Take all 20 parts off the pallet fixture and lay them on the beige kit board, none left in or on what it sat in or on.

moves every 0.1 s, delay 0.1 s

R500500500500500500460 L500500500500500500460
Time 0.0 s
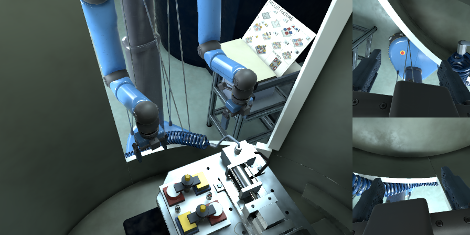C551 R477719386500600500415500448094e440685453 L558719423500600500415500448094e536683496

R501500502500499500460 L499500501500501500460
R502500504499497500460 L496500502500503500460
R505500509499494499500 L492500505500506500460
R508501515499491499460 L488501508500510500460
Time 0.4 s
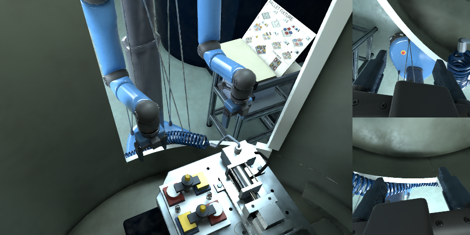C551 R477719387500600499417500445080e440685454 L557719424500600500413500450069e535683497

R511501520499487499461 L484501511500513500472
R513502524500484500500 L481501514500515500500
R514502526500483500500 L480502515500517500500
R514502527501483500500 L479503514500518500500
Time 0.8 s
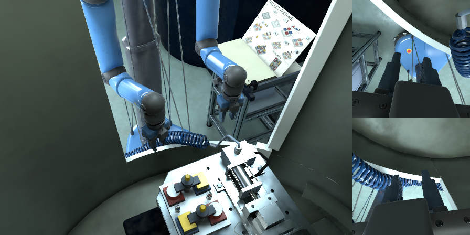C551 R483720397501600498430499428034e437685458 L550720429500600500405500470034e533684502

R513502524501484501500 L480502512500516500500
R510502521501486501500 L483501511500513501500
R508501516501490500500 L488501508500510501500
R505501510501494500500 L493501505500507500500
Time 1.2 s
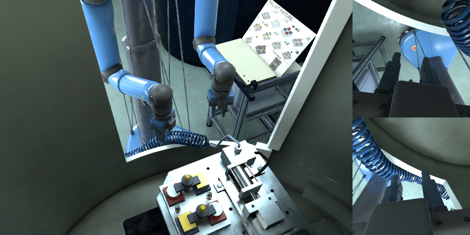C551 R488721408500600499450499414034e433685461 L541721435500600500400500494034e531685510

R503500505501496500500 L496500502
hold
hold
hold
B503502498
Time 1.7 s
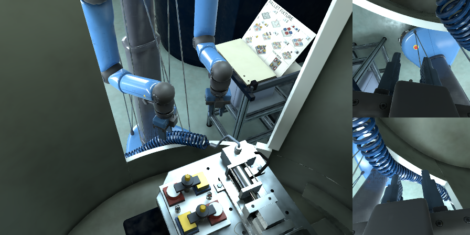C551 R489721409500600500453500412034e433685461 L540721435500600500400500497034e531685511

R500500500 B511506491
B520511484
L503502498 B526514480
B528515479
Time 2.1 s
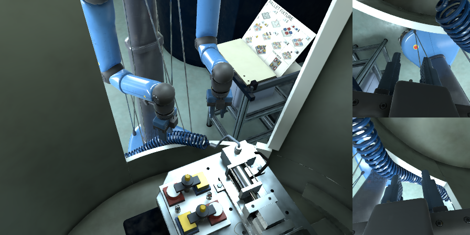C551 R490720407500600500450500413034e437685460 L542720432501600499400501499034e535685507

B525513481
B517509486
hold
hold
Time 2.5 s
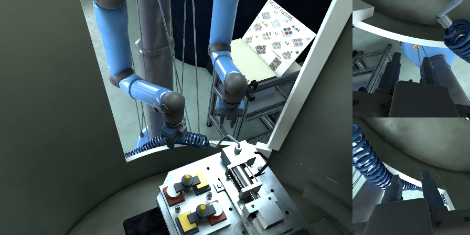C551 R497721398499600501446500416034e445685456 L550722420499600500400499505034e546685498

hold
hold
hold
hold
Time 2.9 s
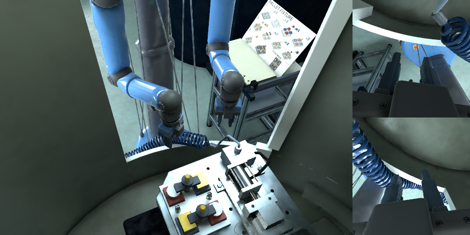C551 R495721400500600500445500416034e444685456 L548720422501600499400501505034e546685498

hold
hold
hold
hold
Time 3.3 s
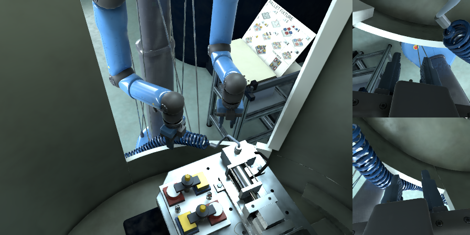C551 R496721399500600500445500416034e445685456 L550721420500600500400500505034e546685497

R499500500500499500500 L498495498498500500500
R499500499500497500500 L497490494497501500500
R497500499500493500500 L493482488494502500500
R495500500500490500500 L488473483490503500500
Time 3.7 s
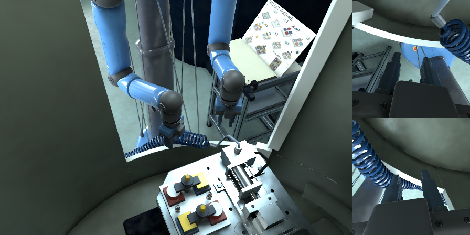C551 R495721399500600500447500415034e444685456 L548719420500600497400500506034e546685497

R492500500499488500500 L483464479487504500500
R490499500499486500500 L480457476485504501500
R490499500499484499500 L480455474484504501500
R491500499499484499500 L480455473485505502500
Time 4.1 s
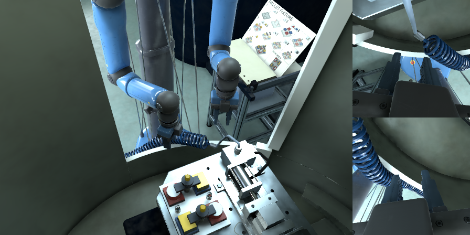C551 R492721399500600499467500406034e443684459 L540701409499597475401502511034e545685491

R492500499499487500500 L480457472486505502500
R494500499500490500500 L479459469487505502500
R496500499500493500500 L478465465491505501500
R497500500500496500500 L478473460495505500500
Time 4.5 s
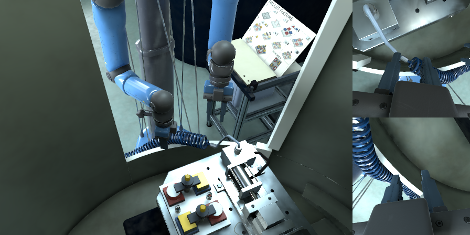C551 R489721399501600499485499401034e442684461 L531682396494590456402502519034e542682478

R498500500500498500500 L479483456499505500500
L480492453503505499500
L480497453507505498500
L481500454510504497500
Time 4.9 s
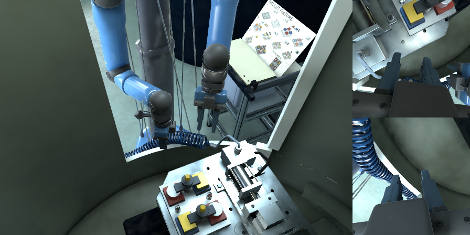C551 R488721398501600499488499401034e442684461 L522676379492590457403503525034e539677462

L483501454513504497500
L483501456515504496500
L485501463515504496500
L488501470515503496500
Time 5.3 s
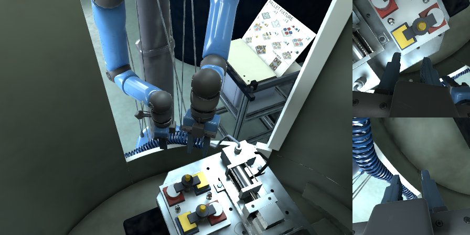C551 R488721398501600499488499401034e442684461 L514676358495597476405503532034e532661439

L490501475513503497500
L491502477510503498500
L494505483508502498500
L498509493
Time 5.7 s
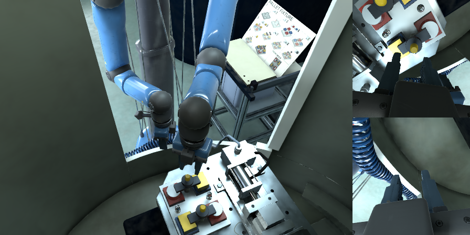C551 R488721398501600499488499401034e442684461 L509677346499600496407500537034e528640423

L500510500501500500500
L501506501
hold
hold
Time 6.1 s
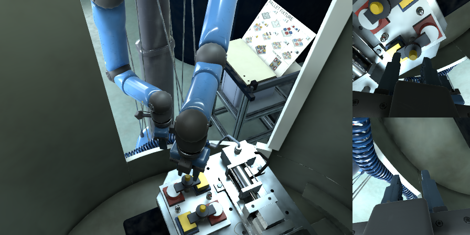C551 R488721398501600499488499401034e442684461 L508680344500600500407500538034e527636420

hold
L499504502
L499508504
L498513506
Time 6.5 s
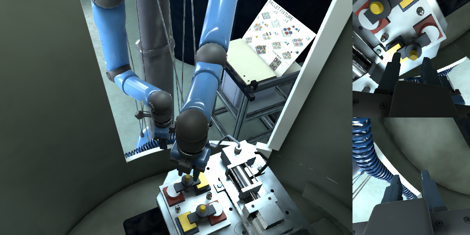C551 R488721398501600499488499401034e442684461 L508681344500600500407500538034e527636421

L498518508
L499519505
L500516502
L500511500
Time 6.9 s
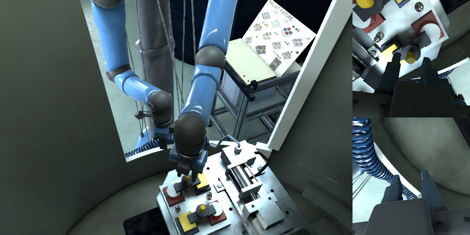C551 R488721398501600499488499401034e442684461 L508688347500600500407500538034e527641423

L500508500
hold
hold
L500500500
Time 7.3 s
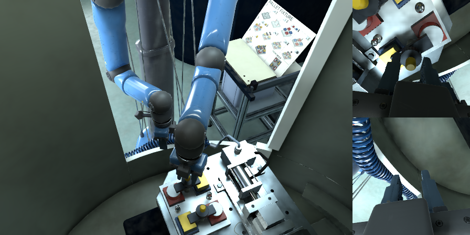C551 R488721398501600499488499401034e442684461 L508692347500600500407500538034e527642424

hold
L500500500500501500472
hold
hold
hold
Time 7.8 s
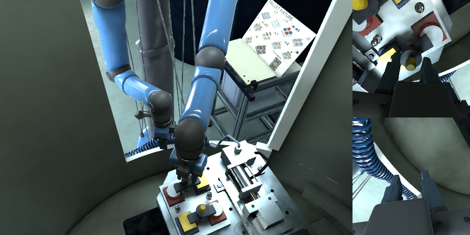C551 R488721398501600499488499401034e442684461 L508692347500600500408500538034e527642424

hold
hold
L499498501
L499493501
L500487502
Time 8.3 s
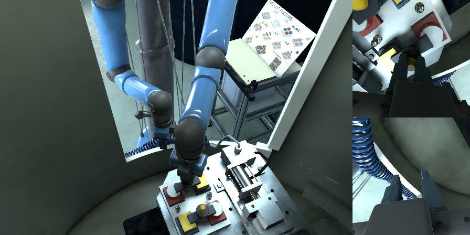C551 R488721398501600499488499401034e442684461 L508692347500600500408500538016e527642424

L503480508
R500499501 L507479514498500500500
R501497498499500500500 L512487520494501501500
R503494495 L515496524490501502500
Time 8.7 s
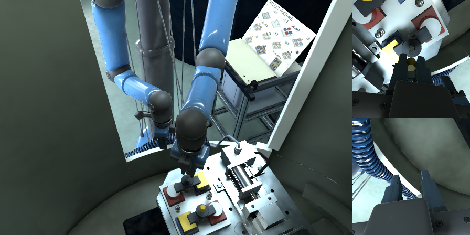C551 R488721398501600499488499401034e442684461 L509684350500600498408500539016e528645426

R505489490498500499500 L517501529488501502500
R508482482495500497500 L520501534486501502500
R511475475492500495500 L522500539485501502500
R513468468489500493500 L524501544487501501500
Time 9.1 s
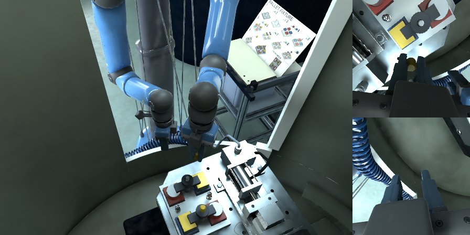C551 R490716393504600495488495401034e444685458 L516683362496598480408505540016e534664443

R514464464488500493500 L524505546491501500500
R515462463489500494500 L523511546495501499500
R516463462490500494500 L521519545500502498500
R515464461490500494500 L519527544504502498500
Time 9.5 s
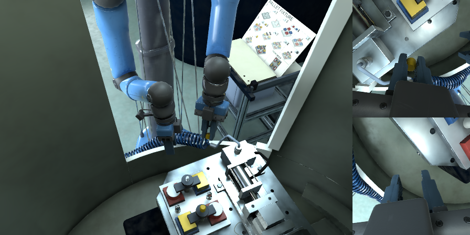C551 R496700378514597478486480403034e451685448 L527685382495593465409510540016e540679466

R516467460491501496500 L516533542507501498500
R517473458494501498500 L514536541510501497500
R518479456497500499500 L513538541511502497500
R518487454500500501500 L512539540512502498500
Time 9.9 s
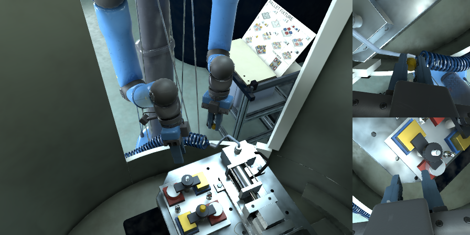C551 R503686360519592466484469406034e460683433 L534699401497597474410509544016e544684484

R518493453503500503500 L511537538513501498500
R518497453506500504500 L510532533512501498500
R518500454508501505500 L508525527509501499500
R518501456511501507500 L505517518506501500500
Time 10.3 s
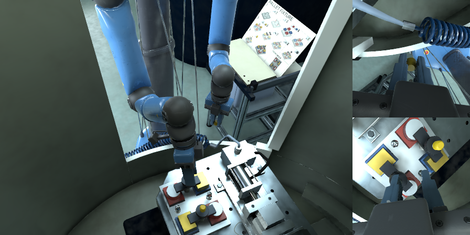C551 R511682339516594471485473405034e471674412 L539715418500600492412504547016e546685497

R515504463512500507500 L502509510504500500500
R509510476512500506500 L501503504
R504515489511500506500
R501515498508500505500
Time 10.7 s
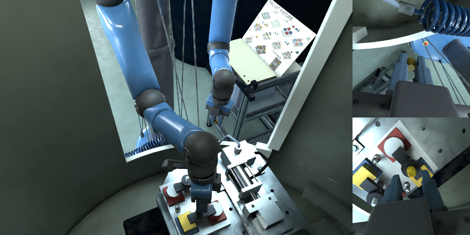C551 R518685323506599489487490401034e480659394 L541720423500600499412501547016e546685500

R499513502505500503500
R499510503504500502500
R499507502
L500500500
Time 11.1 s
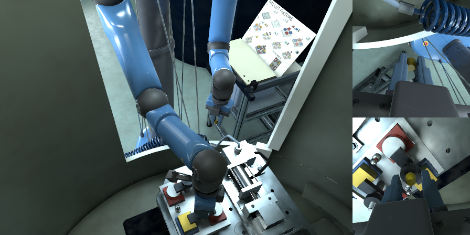C551 R518690323500600499487499401034e482655391 L541720423500600499412501547016e546685500

R500501500
hold
hold
hold
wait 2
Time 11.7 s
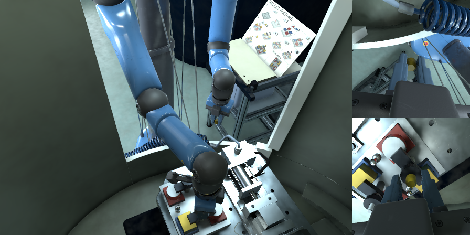C551 R518691323500600499487499401034e482655391 L541720423500600499412501547016e546685500

hold
R500500500501500500473
hold
R500499500
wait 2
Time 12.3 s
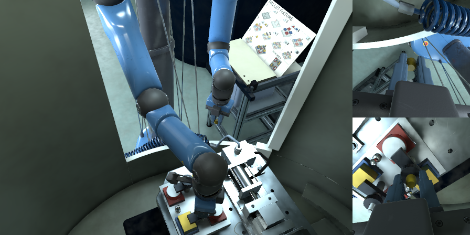C551 R518691323500600500487500401019e482655390 L541720423500600499412501547016e546685500

hold
R500497500499500500500
R501493500498500499500
R501487499496500498500
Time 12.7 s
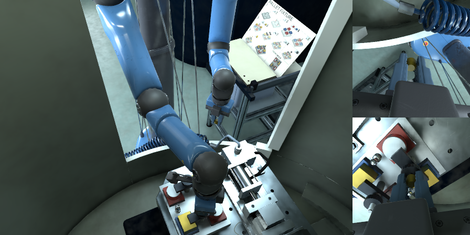C551 R518691323500600499487499401016e482655391 L541720423500600499412501547016e546685500

R500482500493500497500
R499483504491499495500
R495489513489497494500
R489494523488495495500
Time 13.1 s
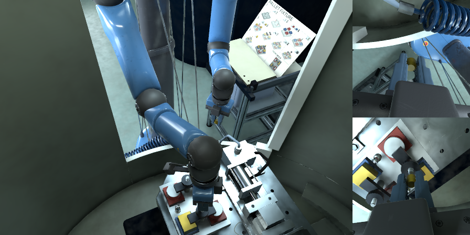C551 R518684324506599488488488401016e480658394 L541720423500600499412501547016e546685500

R484497534488493495500
R481499542488491496500
R480500546490491497500
R480502546492491499500
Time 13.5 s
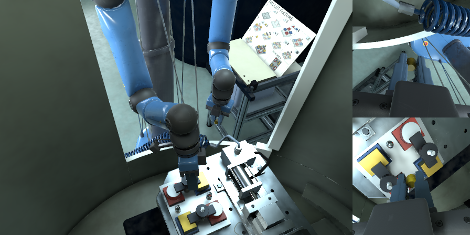C551 R511683340516594470498470405016e471673411 L541720423500600499412501547016e546685500

R480507546495491501500
R479513545498491502500
R479519543501490504500
R480525542503490506500
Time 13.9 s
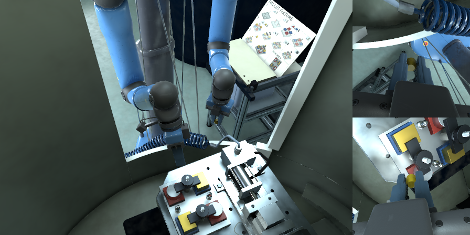C551 R501686360519592466511464408016e461682431 L541720423500600499412501547016e546685500

R480530540506491507500
R481533539508491508500
R481535538509491508500
R481535537509491508500
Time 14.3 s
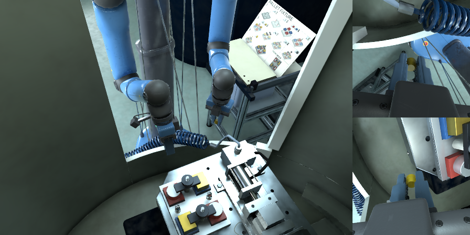C551 R493700378513596477528474408016e451685448 L541720423500600499412501547016e546685500

R481534537510491508500
R483532535510491507500
R485527529509493506500
R488520522508495505500
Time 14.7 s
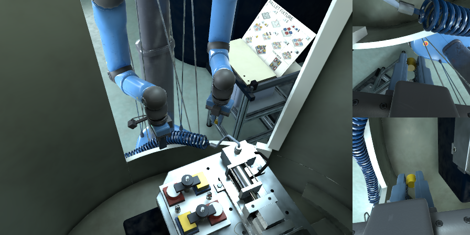C551 R485715393504600493543492410016e443684460 L541720423500600499412501547016e546685500

R493513515506496504500
R496507508503498502500
R498503503
hold
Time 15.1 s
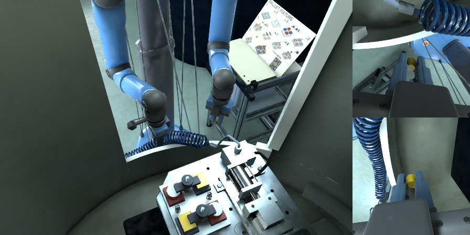C551 R482720399500600500547500412016e441684464 L541720423500600499412501547016e546685500

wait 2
B500502504
B499504512
R501499501 B496507521
B494511531
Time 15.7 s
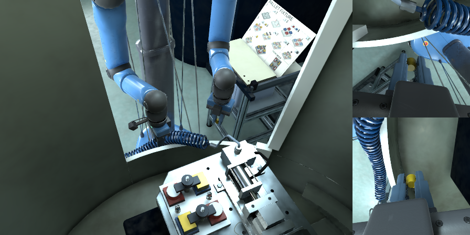C551 R484720399500600500548500412016e442684464 L542720425500600499411501546016e546685502

B493514540
B492517548
B490519556
B488521562
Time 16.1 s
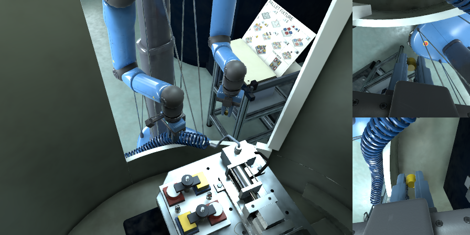C551 R499720405500600500558500419016e450684464 L554720437500600499406501535016e549685514

B487522567
B487524572
B486525576
B485526578
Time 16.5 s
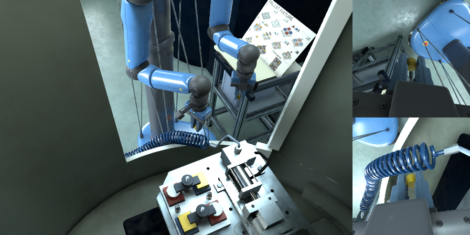C551 R523720419500600500574500433016e462684466 L570720461500600499401501515016e549685536

B485527579
B486526578
B486525576
B486524573
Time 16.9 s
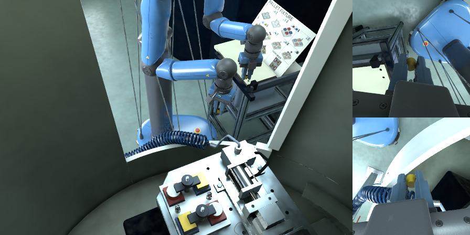C551 R547720441500600500588500452016e476684472 L582720494501600499400501490016e544685561

B487523569
B489522564
B490520558
B491517550
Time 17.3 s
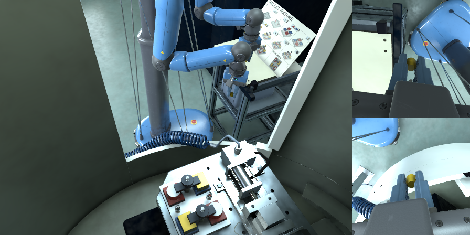C551 R563720465500600500596500472016e487684480 L586720524501600499405501469016e534685581

B493514542
B494511534
B496508524
B498505514
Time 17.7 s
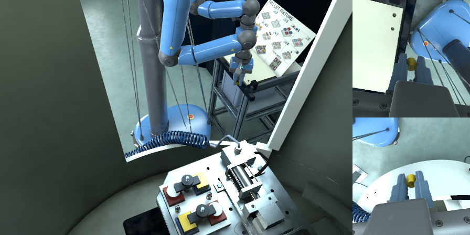C551 R570720483500600499599500487016e494684487 L585720544501600499410501456016e525685594

hold
hold
R501500500 L501500500
R502501503500499500500 L504502503
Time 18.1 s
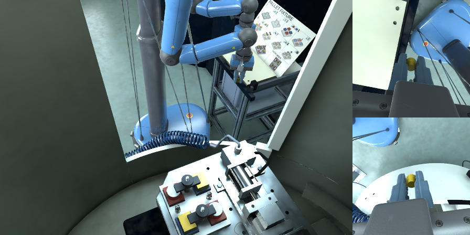C551 R571720484500600500599500488016e494684487 L584720546501600499411501454016e524685594

R505503509500498500500 L508505508
R511507517500496500500 L515510515500501500500
R517510525500494500500 L523514521
R523513532500492500500 L530518526500502500500
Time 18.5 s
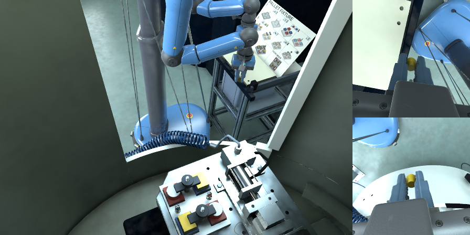C551 R574722488500600499600500492016e497684486 L588723550501600499411500455016e524685594

R526515536501491500500 L535521530
R527515538501490500500 L536522532501502500500
R527515539501490499500 L536521532
R527515540501490499500 L536521532501502499500
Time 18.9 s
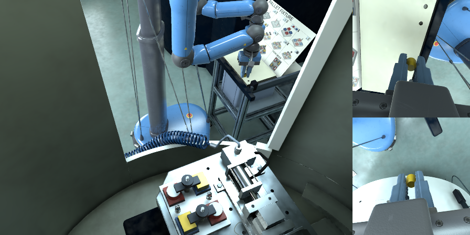C551 R585728504499600499600501505016e508685486 L603732562500600499409499458016e529685592

R526516540501490500500 L535521531501502499500
R527516539501490500500 L531519528501502500500
R527515539501490499500 L526515524
R527515539501491499500 L519510516
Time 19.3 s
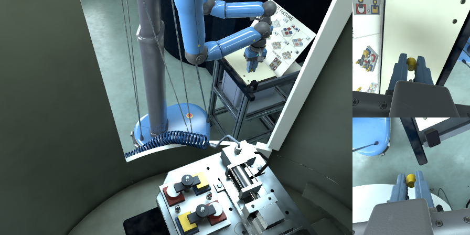C551 R596736521499600500598501521016e523684492 L618741576499600500408499460016e540684591

R526515538501491500500 L511506509500501499500
R523513533500491500500 L504502504
R518510527500493499500
R513507519501495499500 L500499500
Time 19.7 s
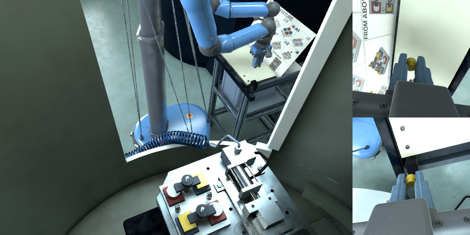C551 R608742538499600499594501534016e537680501 L624745581500600500408500461016e544683591

R508504511501497500500
hold
R501500501
hold
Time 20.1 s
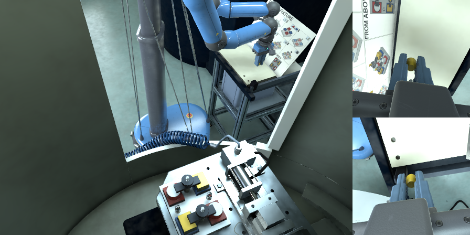C551 R612745543499600500592500539016e543677505 L624744581500600500408500461016e544683591

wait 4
R499500500
hold
L499500501
hold
